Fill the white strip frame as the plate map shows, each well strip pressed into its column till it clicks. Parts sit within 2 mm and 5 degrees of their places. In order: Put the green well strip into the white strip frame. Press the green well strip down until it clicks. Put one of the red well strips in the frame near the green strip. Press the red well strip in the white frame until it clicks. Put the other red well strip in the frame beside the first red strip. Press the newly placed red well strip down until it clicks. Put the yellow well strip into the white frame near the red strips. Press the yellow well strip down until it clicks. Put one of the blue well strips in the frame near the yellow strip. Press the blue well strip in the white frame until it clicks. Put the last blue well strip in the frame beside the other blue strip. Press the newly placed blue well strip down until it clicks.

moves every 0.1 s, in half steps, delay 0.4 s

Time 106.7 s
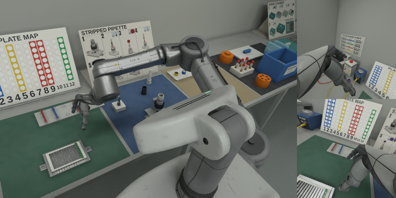C540 R444670412472593476449507586065t510496634i517606635m507547580r489543571e550597429 L392592342472562574595531509104t509510633i525388635m506387635r489387631e396591230

R479520566502500506500
R488524539
R496528514
R500522500
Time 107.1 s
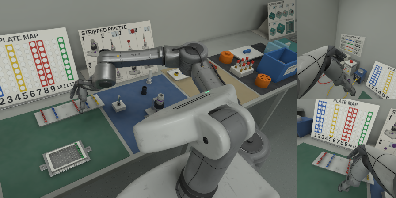C540 R437671435467591477449503586065t510496634i517606635m507547580r489543571e551603431 L392592342472562574595531509104t509510633i525388635m506387635r489387631e396591230

R503516497
R503508497
hold
R502500499
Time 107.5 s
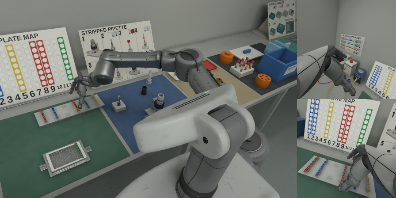C540 R433676444465591477448502586065t510496634i517606635m507547580r489543571e550609431 L392592342472562574595531509104t509510633i525388635m506387635r489387631e396591230

hold
hold
hold
R501510498
